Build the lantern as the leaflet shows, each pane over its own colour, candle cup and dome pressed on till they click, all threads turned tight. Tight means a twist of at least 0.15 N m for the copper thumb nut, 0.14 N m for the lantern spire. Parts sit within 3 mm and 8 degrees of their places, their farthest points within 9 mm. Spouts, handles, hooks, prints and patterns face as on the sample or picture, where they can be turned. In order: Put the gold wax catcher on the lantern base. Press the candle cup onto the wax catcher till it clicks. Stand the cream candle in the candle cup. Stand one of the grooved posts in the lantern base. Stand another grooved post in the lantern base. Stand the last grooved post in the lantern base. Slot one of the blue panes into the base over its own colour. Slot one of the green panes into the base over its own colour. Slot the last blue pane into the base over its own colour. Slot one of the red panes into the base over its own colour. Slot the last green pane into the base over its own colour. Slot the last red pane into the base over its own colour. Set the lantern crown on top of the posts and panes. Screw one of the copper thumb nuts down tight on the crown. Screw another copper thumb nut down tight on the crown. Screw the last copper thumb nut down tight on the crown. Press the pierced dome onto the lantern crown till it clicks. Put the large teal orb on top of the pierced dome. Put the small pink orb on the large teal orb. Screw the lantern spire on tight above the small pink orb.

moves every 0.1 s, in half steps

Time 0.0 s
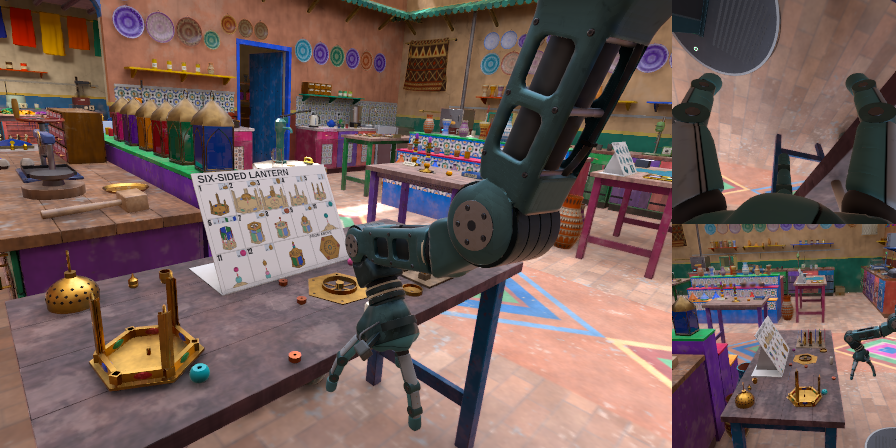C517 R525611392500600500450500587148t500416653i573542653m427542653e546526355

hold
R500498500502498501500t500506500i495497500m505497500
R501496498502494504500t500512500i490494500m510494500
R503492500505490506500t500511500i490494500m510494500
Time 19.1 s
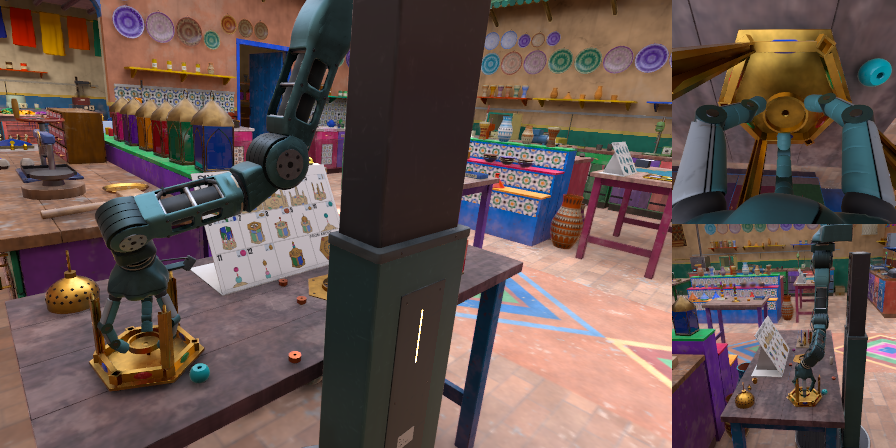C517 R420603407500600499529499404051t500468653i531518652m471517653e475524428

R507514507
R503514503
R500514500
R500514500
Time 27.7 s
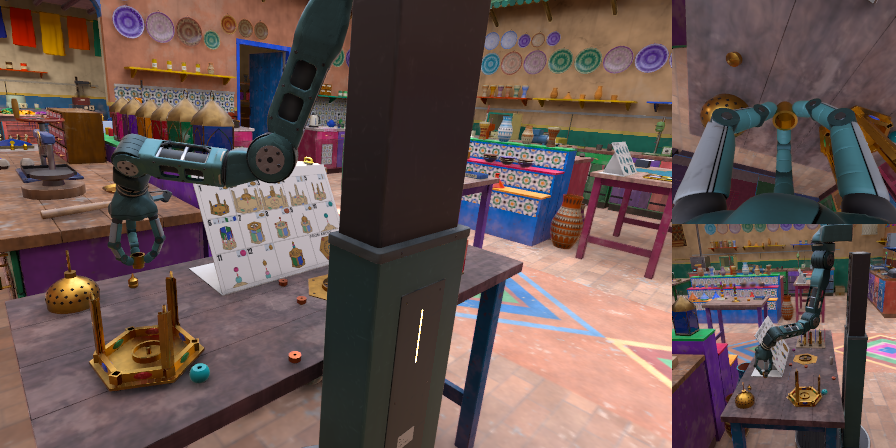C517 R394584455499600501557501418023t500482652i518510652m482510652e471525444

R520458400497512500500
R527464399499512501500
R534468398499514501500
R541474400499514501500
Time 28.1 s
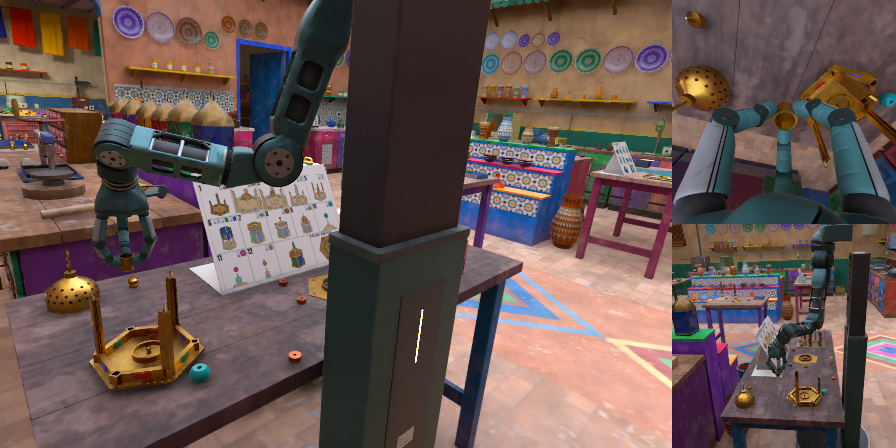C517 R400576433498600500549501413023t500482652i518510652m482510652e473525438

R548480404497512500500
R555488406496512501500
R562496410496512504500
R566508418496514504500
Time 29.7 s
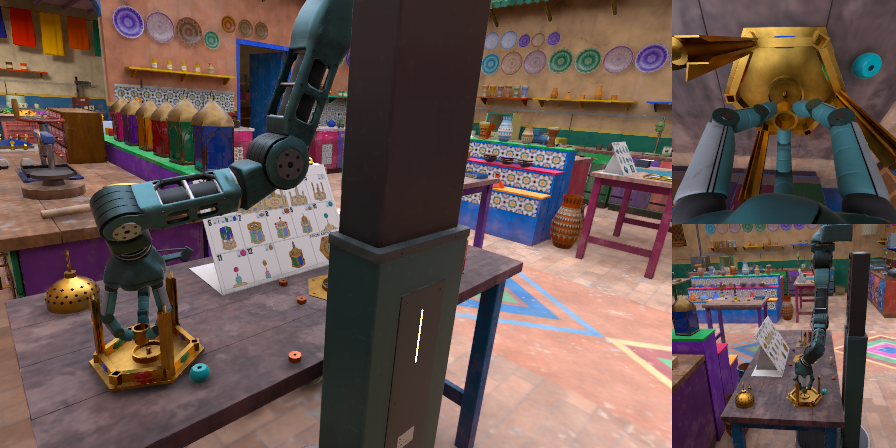C517 R419598406500600500529500404023t500482652i518510652m482510652e475524428

R510510507501500501500
R511514509
R507514507
R503512503
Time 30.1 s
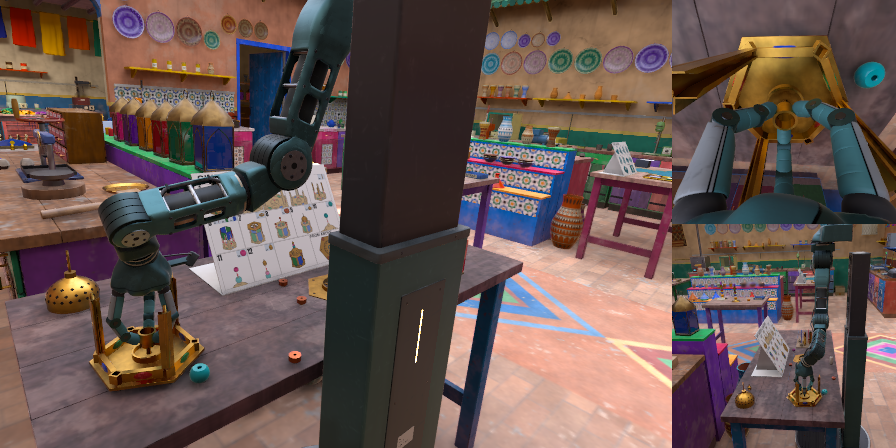C517 R421601408499600500528501404023t500482652i518510652m482510652e476525429

R500512500
R499510499
R500508500
R500504500
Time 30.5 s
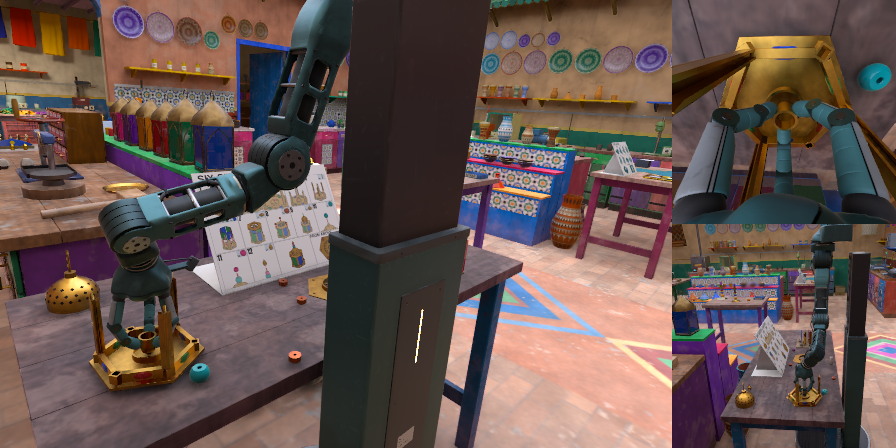C517 R420604408499600500528501404023t500482652i518510652m482510652e476524429

R500502500
hold
hold
R500502500
R500506500
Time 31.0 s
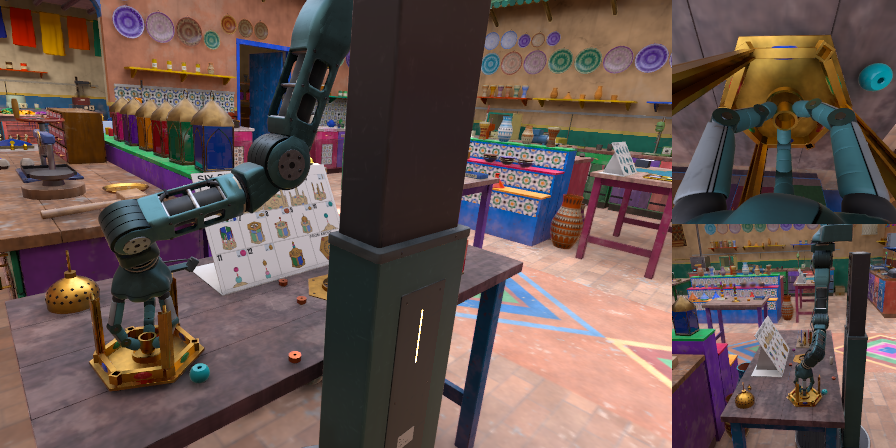C517 R420604408499600500528500404023t500482652i518510652m482510652e475524429

R500506500
R500506500
R501510501
R501512501
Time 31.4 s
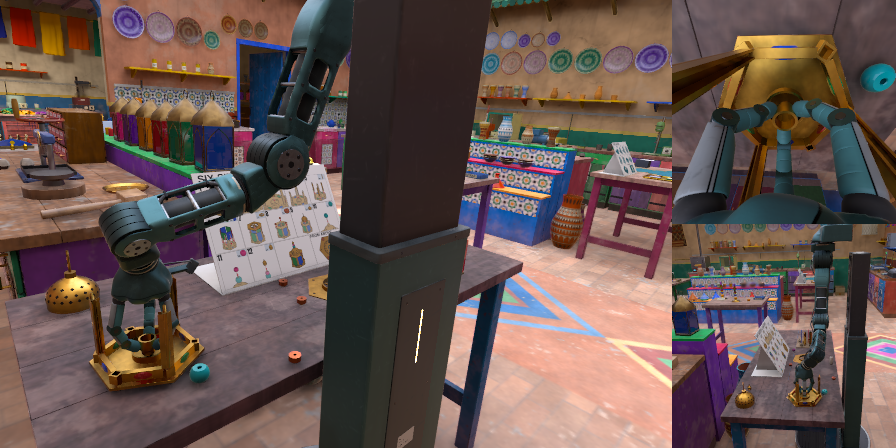C517 R420605408499600500529501404023t500482652i518510652m483510651e475524428

R501510501500500500500i475484484m525486484
Ri475484484m525486484
Ri475484484m525486484
Ri475484484m525486484
Rt500516493i480487489m520490489
R500504500t500505498i493495497m507496497
R500500500t500499500i501500500m499500500
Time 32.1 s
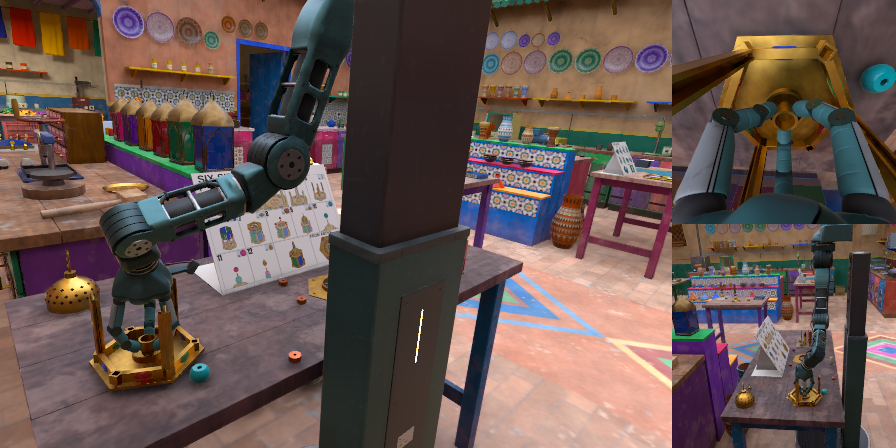C517 R420605408499600500529501404023t500481652i518510652m482510652e475524428

R500498500t500499500
R500498500t500499500i501501500m499501500
R501488501t500498500i501501500m499501500
R501476501t500494500i504502500m495503500
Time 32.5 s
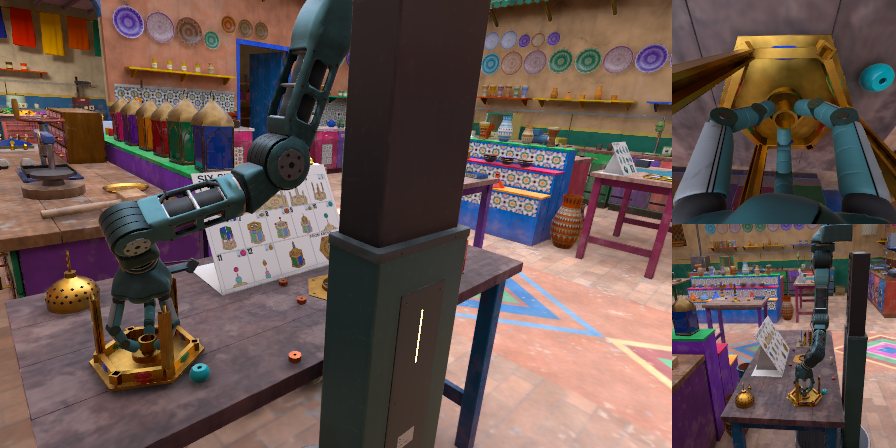C517 R420604408499600500529500404029t500479653i520512653m480511652e476524429

R501466501498502504500t500493500i505503500m495503500
R501458501494506508500i503502500
R501446501489510515500
R501436501485514522500
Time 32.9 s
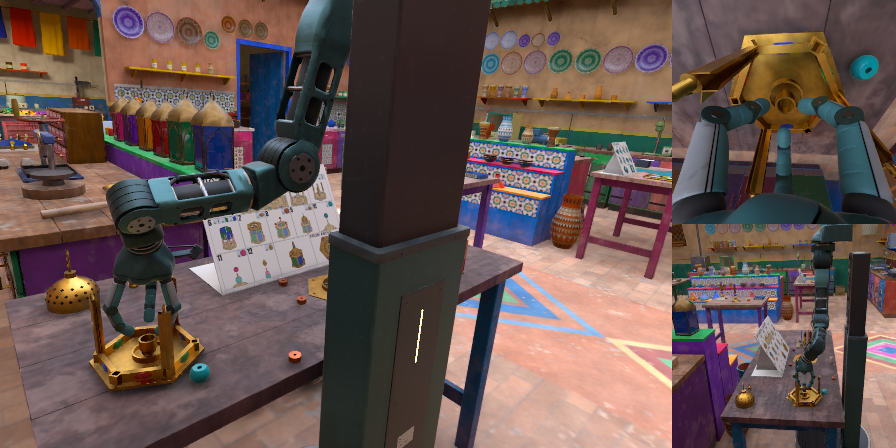C517 R420595408493600496525498403040t500472653i524514653m476514652e481526433

R504430502483516526500
R504428502482516528500
R501430504482518528500
R500434508482518528500
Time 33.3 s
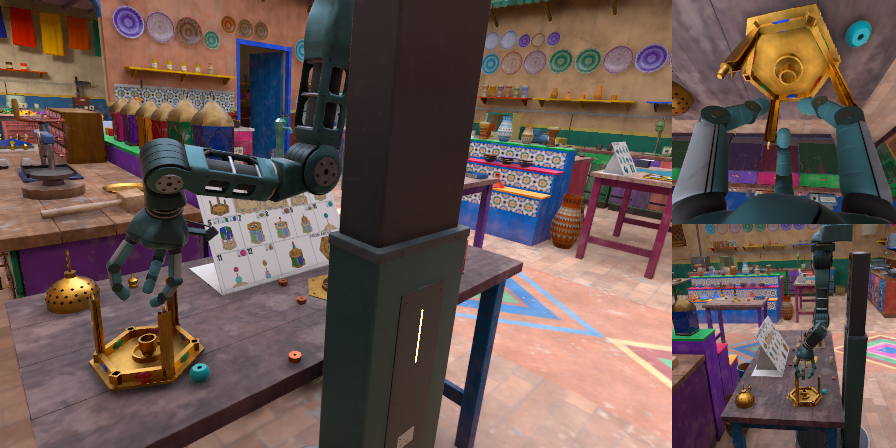C517 R420579408472595486514489402040t500472653i524514653m475514652e490528440

R496438520485518525500
R493442534486520521500
R485448557494524514500
R477454578501526507500
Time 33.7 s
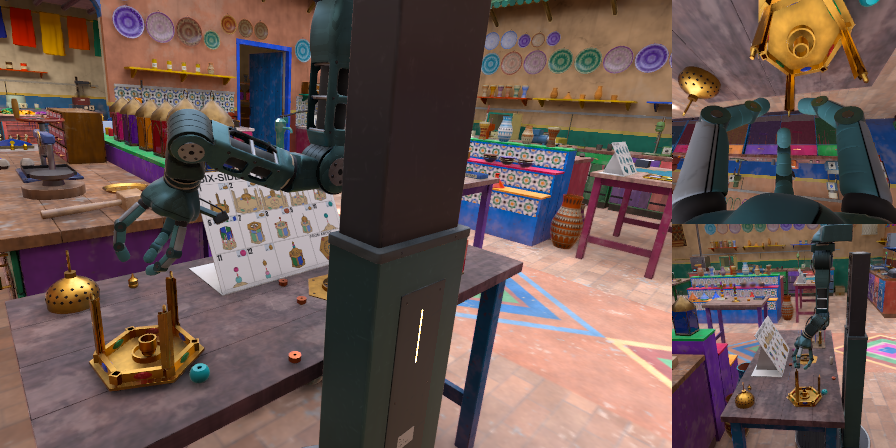C517 R418567416456588483501482402040t500472653i524514653m475514652e497529445

R475464594504528502500
R479472598506528500500
R487478601506528503500
R497478603507528507500
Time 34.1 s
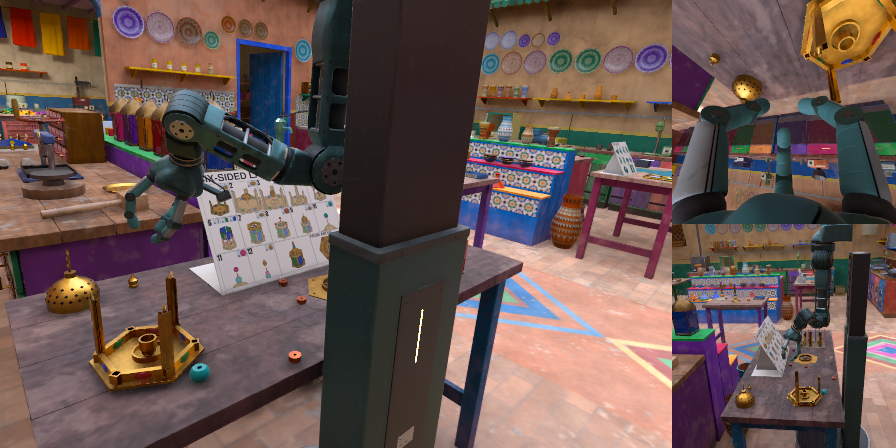C517 R414560436452588495482484403040t500472653i524514653m475514652e497529445

R507480605508528509500
R514482604507526507500
R523484601507526502500
R529486599506528497500
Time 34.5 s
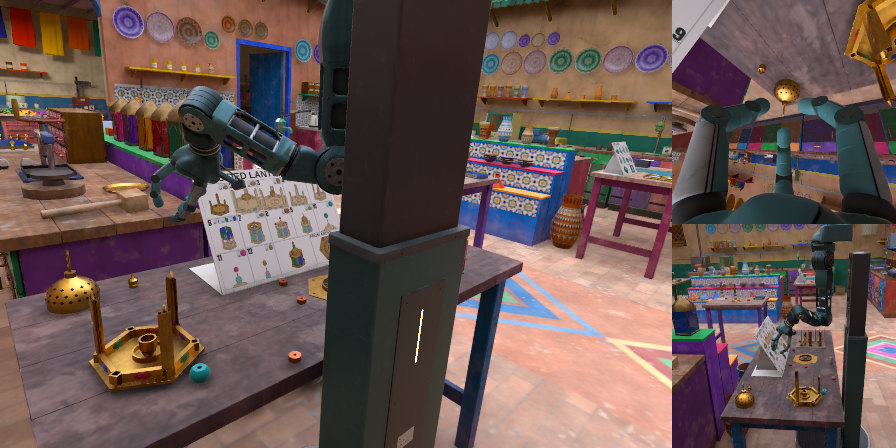C517 R417556459449585508464487408040t500472653i524514653m475514652e501529445

R536488595505528493500
R543490594505528490500
R553492590503528489500
R562494585503528489500
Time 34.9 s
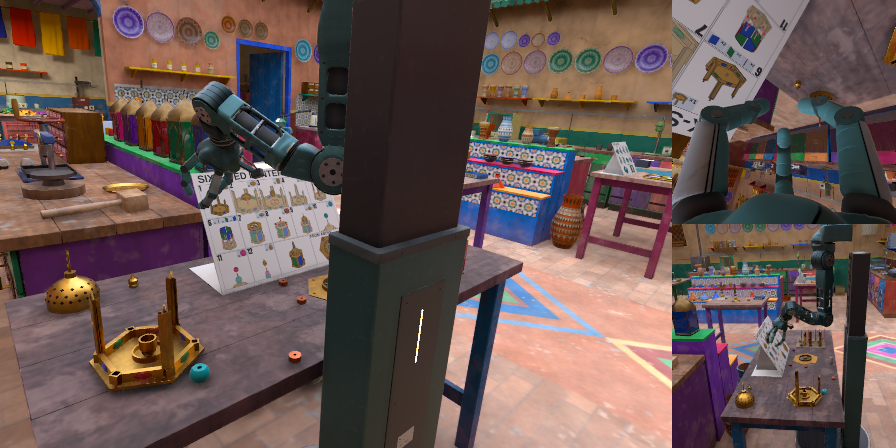C517 R426554479457588520445492417040t500472653i524514653m475514652e501529444

R570496579503528489500
R575498572502528487500
R581502564499528487500
R585504557498528489500
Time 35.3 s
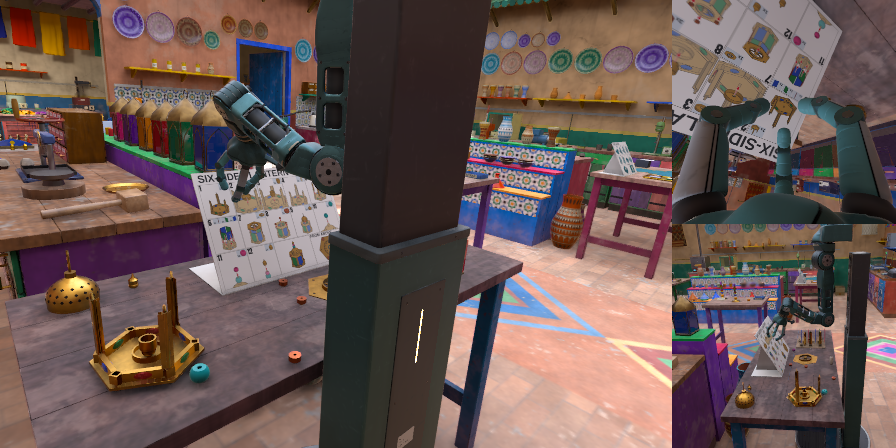C517 R442553495469591527429497429040t500472653i524514653m475514652e502528443

R591508549498528489500
R596510542498526489500
R599512531493526487500
R598514521488526487500
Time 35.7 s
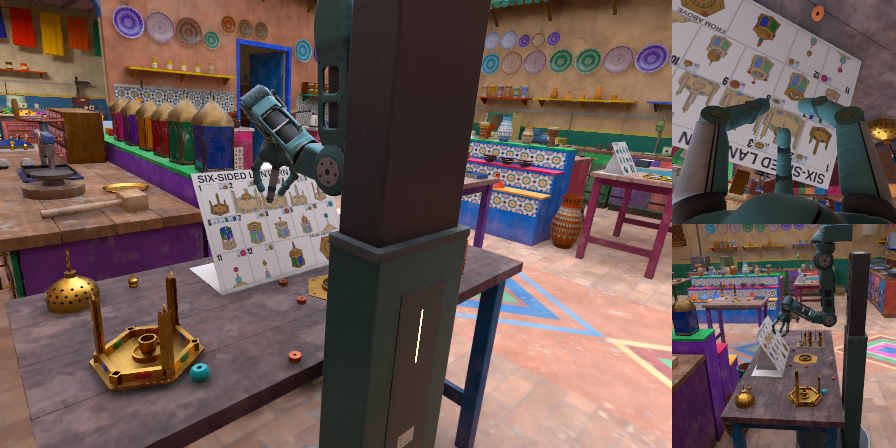C517 R463555505482594529417501444040t500472653i524514653m475514652e504528439

R594520511482526487500
R589528505478526485500
R573548503478526488500
R552570501478528491500
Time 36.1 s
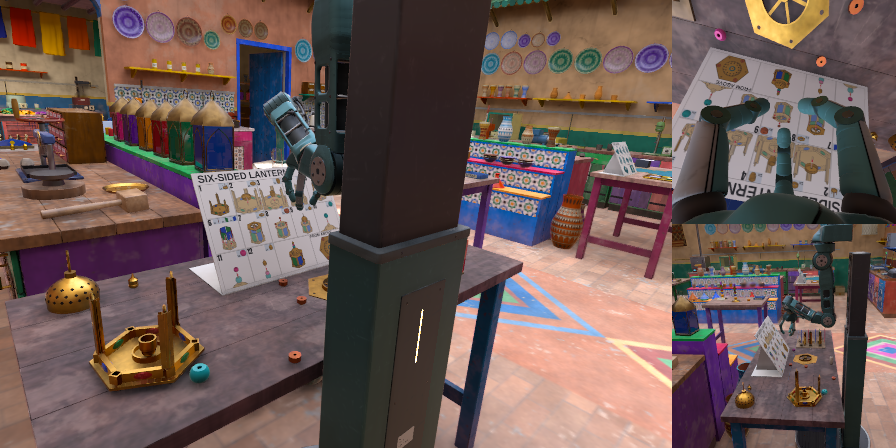C517 R482562506495599516408502461040t500472653i524514653m475514652e502528437

R528590501482528495500
R510600502486526497500
R501598501487522498500
R499588501487520498500
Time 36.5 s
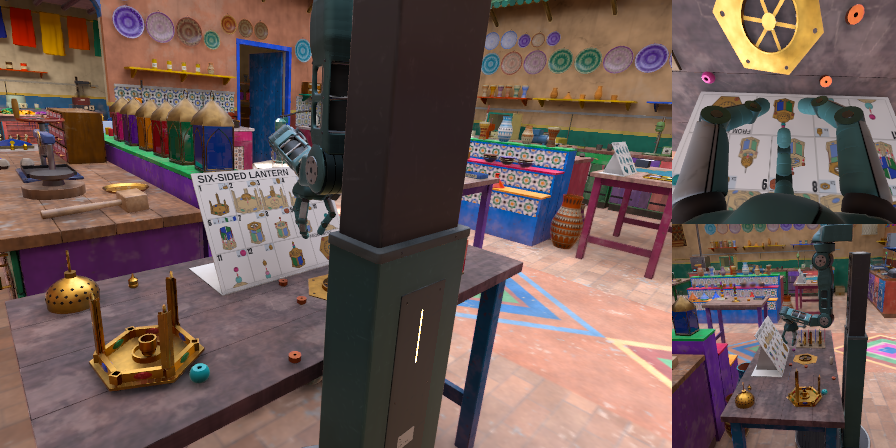C517 R486582506499600504402500479040t500472653i524514653m475514652e499528441

R499564501492516500500
R500538500496510498500
R500518500
hold
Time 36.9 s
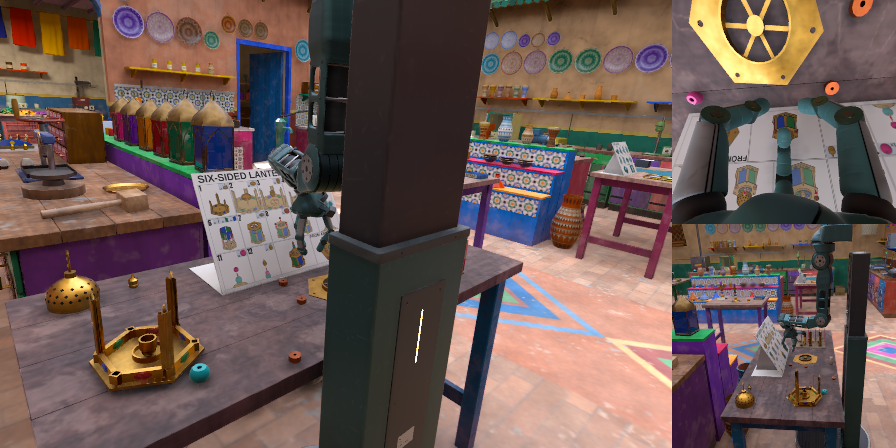C517 R486592506500600500401500487040t500472653i524514653m475514652e497529444

hold
hold
B497500503
B488500510
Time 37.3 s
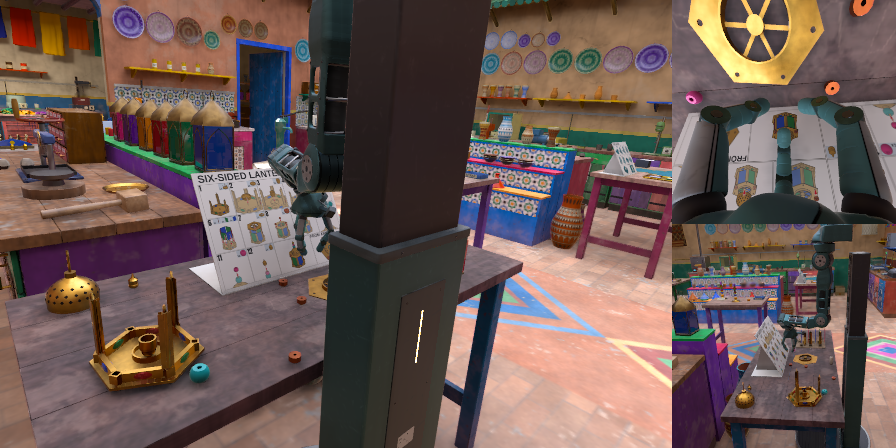C517 R486592506500600500401500486040t500472653i524514653m475514652e497529444

B475500522
B462499533
R505496490 B451498543
R505496491501500502500 B442497550
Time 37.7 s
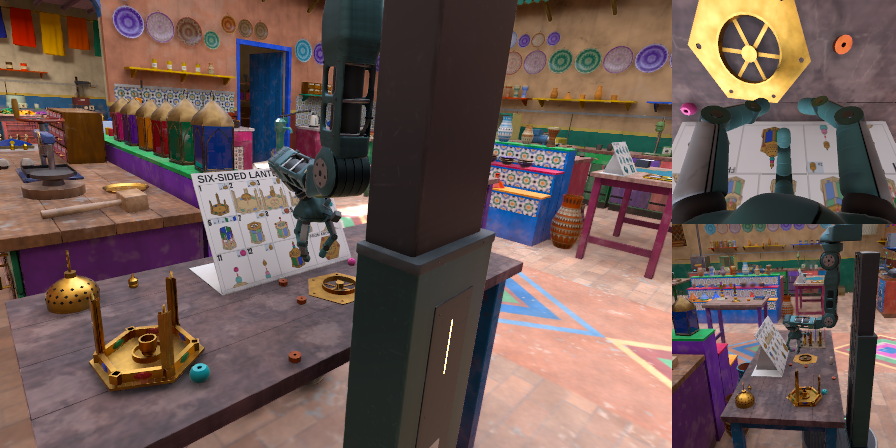C517 R489592493501600500403501478040t500472653i524514653m475514652e506529432

B437497553
R501500502 B436497554
B438497553
B442497550
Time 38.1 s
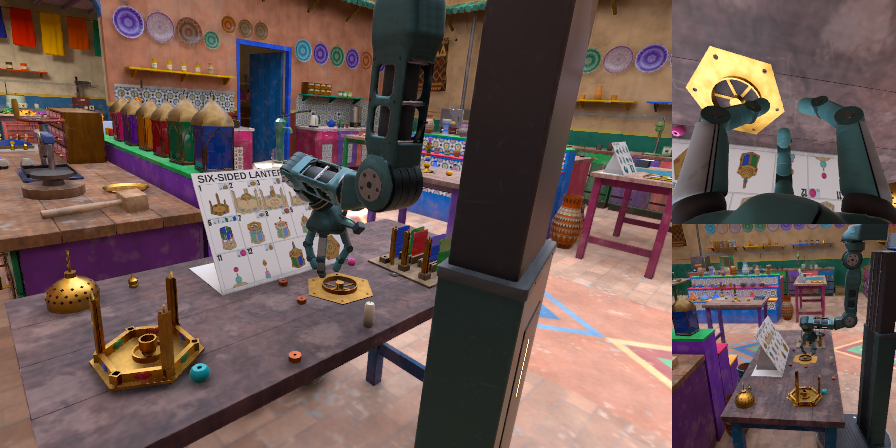C517 R499592469500600500407500462040t500472653i524514653m475514652e525529413

B448498544
B458498535
B470499526
R497502503 B483499514
